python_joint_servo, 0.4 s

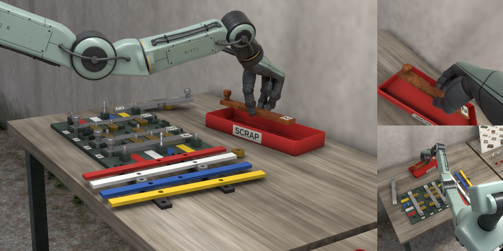R joints 25 61 44 22 -72 -28, 854 -256 64, 3 9 -100, 100 7 4, 23, tips 19 35 148, 30 77 150, 8 77 149, -14 51 67. Torso joints 549. Base. Camera -262 -1365 501, 59 75 -30, 78 -62 1
arm.servo_j([0.439, 1.059, 0.771, 0.392, -1.262, -0.490])
arm.gripper.move(0.023)
arm.move_thumb(0.019, 0.035, 0.148)
arm.move_index(0.030, 0.077, 0.150)
arm.move_middle(0.008, 0.077, 0.149)
arm.move_ring(-0.014, 0.051, 0.067)
torso.move(0.549)
base.move(0.000, 0.000, 0.000)

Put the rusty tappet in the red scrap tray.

arm.servo_j([0.440, 1.048, 0.701, 0.403, -1.191, -0.513])
arm.gripper.move(0.008)
arm.move_thumb(0.024, 0.075, 0.131)
arm.move_index(0.028, 0.056, 0.142)
arm.move_middle(0.007, 0.059, 0.141)
